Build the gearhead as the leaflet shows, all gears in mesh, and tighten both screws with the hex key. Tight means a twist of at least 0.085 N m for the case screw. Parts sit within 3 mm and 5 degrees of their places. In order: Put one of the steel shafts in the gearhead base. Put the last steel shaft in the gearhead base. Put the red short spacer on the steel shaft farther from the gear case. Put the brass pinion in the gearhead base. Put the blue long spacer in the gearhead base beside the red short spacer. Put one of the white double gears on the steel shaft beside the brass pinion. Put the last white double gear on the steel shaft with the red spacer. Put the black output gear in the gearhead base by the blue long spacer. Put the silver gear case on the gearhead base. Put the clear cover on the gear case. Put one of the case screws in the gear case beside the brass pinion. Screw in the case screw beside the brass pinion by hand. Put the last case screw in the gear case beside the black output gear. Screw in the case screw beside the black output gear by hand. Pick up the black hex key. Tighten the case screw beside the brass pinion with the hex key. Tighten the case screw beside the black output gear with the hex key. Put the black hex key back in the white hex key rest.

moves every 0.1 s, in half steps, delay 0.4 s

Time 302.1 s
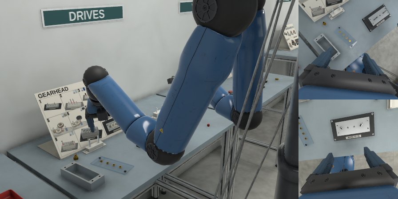C520 R531634560479597512562504579094e581600486 L464618503505590543600492504094e512593423

hold
B501497498
B505489492
B510478484
B514467476
B518458469
B521451464
B523446460
B523443458
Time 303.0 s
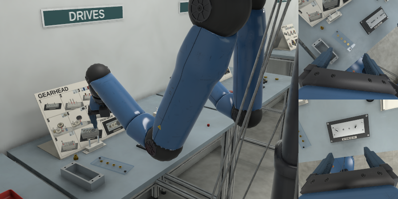C520 R535633567479597514564503576094e582600491 L466617512507590543600492501094e511593430

B524442457
B523444458
B522447461
B520452465
B517460470
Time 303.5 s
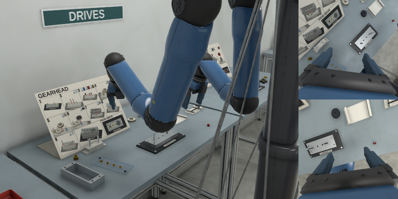C520 R552634601481597516574504567094e590600519 L477618556512590541599492488094e511593469

B513470477
B509479484
B505490492
hold
hold
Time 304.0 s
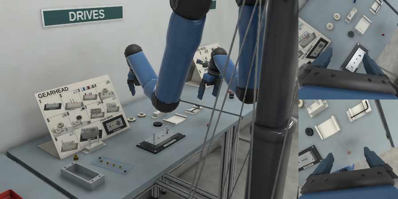C520 R578635635483597518583504555094e601600547 L497618602518591538596492473094e516593508

hold
hold
hold
hold
hold
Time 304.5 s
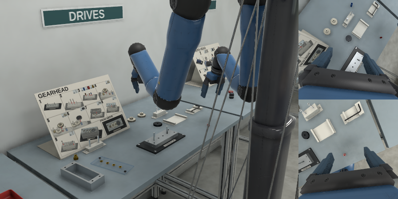C520 R581634638484597519584503553094e604600552 L500618607519590538595492471094e518593516

hold
hold
R498498500500492500460 L490504492500498500460
R495500505498484500460 L477512486500494502460
R492500510496472499460 L459522475500490502460
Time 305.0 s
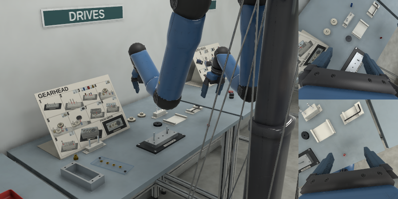C520 R582634639484597519584504553094e604600552 L500618607519590538595492471094e518593516

R488500510494458499460 L441530464500486502500
R482500511494446501460 L427536454503484504500
R480500514494438503469 L418540448503482504460
R482500511497436507500 L417542446503480504464
R483502509497438509500 L418542448503480504500
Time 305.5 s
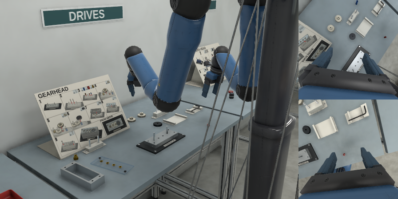C520 R580634640482597514574505567068e604600555 L493621603516590539597493476086e517594513

R489512496498438511500 L418540448503482506500
R493522483498436513500 L418542448503482506500
R498534466500438514500 L418542448503480504500
R502542453501440518500 L419540447505482503500
R504546444502440520500 L424540451505484503500
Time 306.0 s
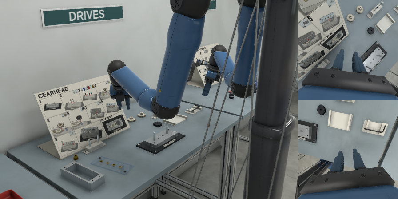C520 R575635643473596497524510597030e602600568 L470633589506590544600496494028e516597503

R504548442502442520500 L433542457505484503500
R505550450502450520500 L452538468503488504500
R505548459504458520500 L470534481500492502500
R503542471502470514500 L484524493
R503534481501484508500 L496514499
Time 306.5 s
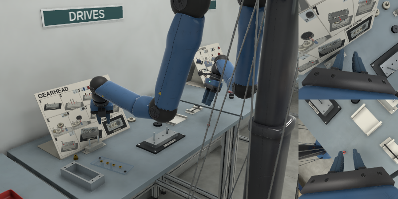C520 R575646631465591478464508593030e602601565 L448645575496588548599499510028e513597497

R501524492501492504500 L500506500
R499514496
R500506500
hold
hold
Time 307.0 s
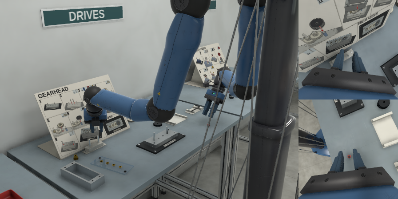C520 R576658622461587469438500578030e602600561 L442652571493587548599500515028e511597497

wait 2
L500506500
L502514502
L502524502
L500532502
L500532502
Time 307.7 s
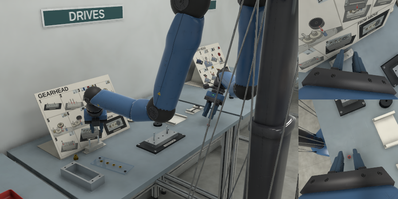C520 R576659622461587469437500578030e602601561 L442652571493587548599500515028e511597497

L502530500
L502522500
L500512500
hold
hold
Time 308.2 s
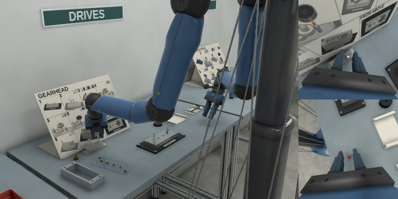C520 R576659622461587469437500578030e602601561 L442659571493587548599500515028e511597497

L500500498500500500472
L500500498
hold
hold
hold
hold
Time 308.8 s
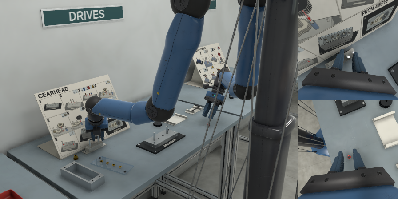C520 R576659622461587469437500578030e602600561 L442662571493587548599500515028e511597497

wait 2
L500494500
L500488500
L500480500
L500472500
L500464500
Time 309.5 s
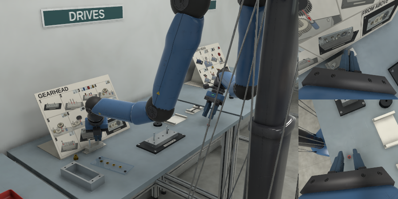C520 R576659622461587469437500578030e602601561 L442662571493587548599500515007e511597497

L502460500
L502460500500500502500
L502462500499498504500
L502470500492494514500
L508478501488492523500
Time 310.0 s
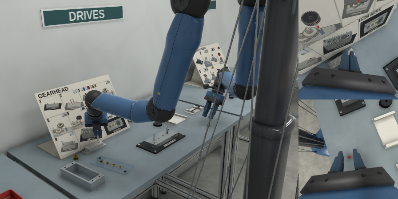C520 R576659622461587469437500578030e602601561 L442655571493587548599500515007e511597497

L525486504485496531500
L544494506486500533500
L567496512488512524500
L586498517493522516500
L597500519495530509500
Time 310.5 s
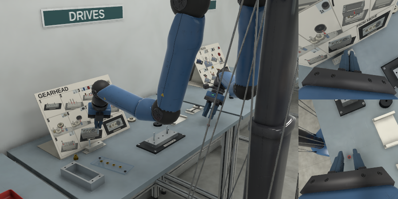C520 R575659622461587469437500578030e602601561 L443647571482588543598511519007e516598495

L601500521497534505500
L603500520496534503500
L605502522496534503500
L608502523498534500500
L607500521500534500500
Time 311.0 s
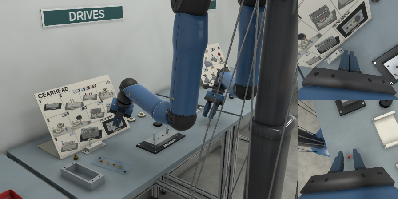C520 R576659622461587469437500578030e602601561 L466646575470587540594533499007e528600487

L605500520500534498500
L599504519499534494500
L586510517497534482500
L571516512493532471500
L552522507491530461500
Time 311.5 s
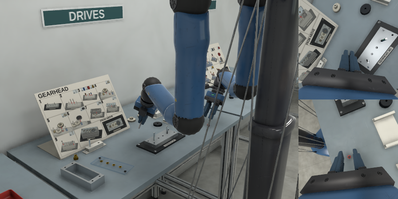C520 R576659622461587469437500578030e602600561 L495646581481587546588536469007e533600480

L535526504490528457500
L523526502494520465500
L512524500496512476500
L506520499498506488500
L502514500
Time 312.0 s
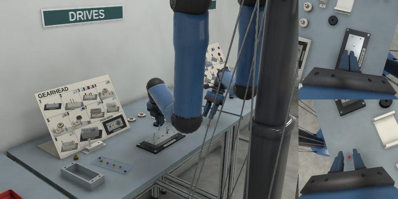C520 R576659622461587469437500578030e602600561 L515650584515590542581513442007e532601482

hold
L500502500
hold
hold
hold
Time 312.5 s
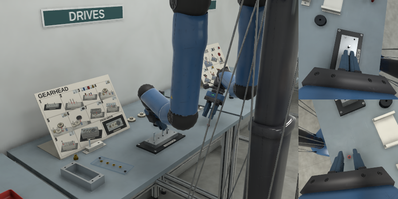C520 R576659622461587469437500578030e602600561 L518656584532587537576499436007e529600488

L500502498
L500506500
L500508500
L500508500498502502500
L500508500
L500508500500500500500
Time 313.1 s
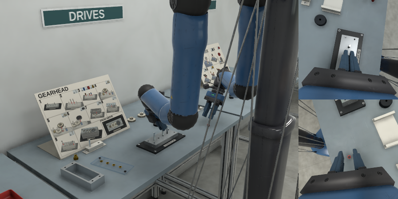C520 R576659622461587469437500578030e602600561 L518656584532587537576500436007e529600488

L500508500
L500508498
L500506498
hold
hold
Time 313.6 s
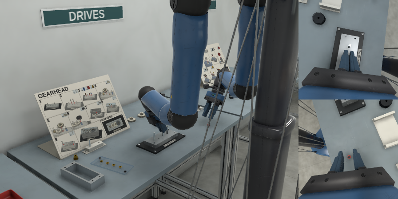C520 R576659622461587469437500578030e602601561 L518659584532588537576500435007e529600489

L500502500500500500515
L500502500500500500513
hold
hold
hold
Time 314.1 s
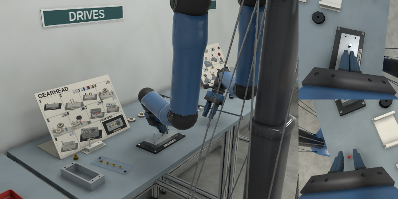C520 R576659622461587469437500578030e602600561 L518660584532587537576500435007e529600489

hold
L500494500
L500488500
L500476500
L500464498
